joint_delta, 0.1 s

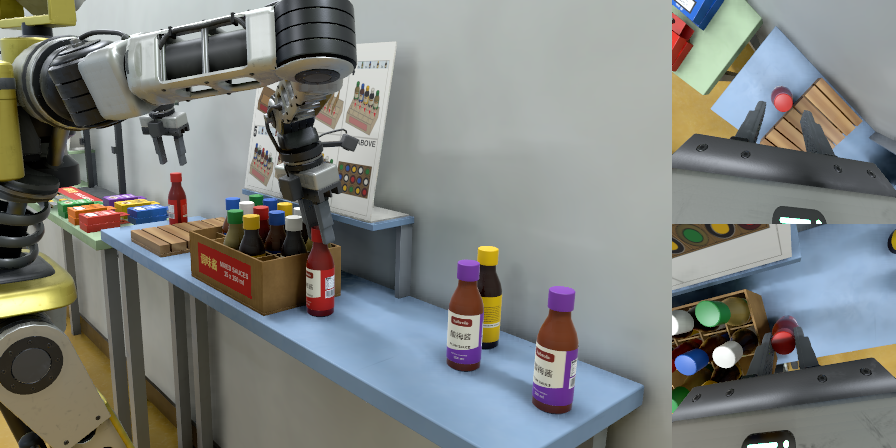R joints 112 61 -124 129 -106 66 -109, 390 -234 140, 26 0 -96, 0 -100 0, 28. L joints 118 79 -121 98 -97 76 -131, 448 470 186, 23 13 -97, 49 -87 0, 50. Torso joints 429. Base. Camera -213 -1031 390, 61 76 -23, 78 -62 0

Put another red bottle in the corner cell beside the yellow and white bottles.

R502500502501503504505490 B500500500
